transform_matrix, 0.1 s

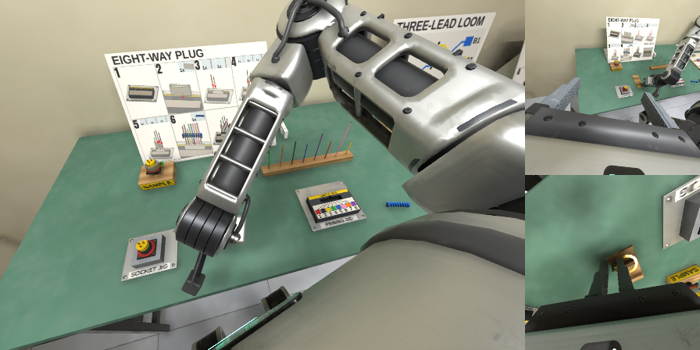R 317 -35 22, 40 -4 -92, 46 88 16, 16. L 207 334 387, 72 -47 -51, -58 -81 -8, 110. Base. Head -29 50. Camera 107 -37 443, 56 -31 -77, -48 -88 0
right matrix: -0.797 0.457 0.395 0.317 0.481 0.876 -0.042 -0.035 -0.366 0.156 -0.918 0.022; gripper: 0.016
left matrix: 0.374 -0.582 0.722 0.207 -0.352 -0.809 -0.470 0.334 0.858 -0.078 -0.508 0.387; gripper: 0.110
base: 0.000 0.000 0.000
head: -0.500 0.881

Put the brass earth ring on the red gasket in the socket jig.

right matrix: -0.797 0.457 0.396 0.317 0.481 0.876 -0.043 -0.035 -0.366 0.156 -0.917 0.022; gripper: 0.000
head: -0.498 0.880
